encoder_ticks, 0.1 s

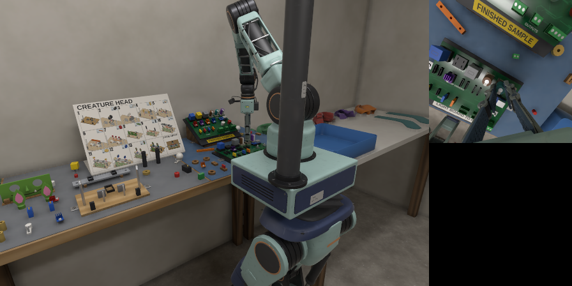R joints 4 41 -31 101 27 46 -93, 476 -232 60, 0 -1 -100, 71 -71 1, 20. Torso joints 395. Base. Camera -444 580 448, 79 -53 -33, -56 -82 -3
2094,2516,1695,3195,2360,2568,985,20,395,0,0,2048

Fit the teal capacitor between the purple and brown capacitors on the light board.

2101,2539,1707,3192,2368,2552,980,0,393,0,0,2048
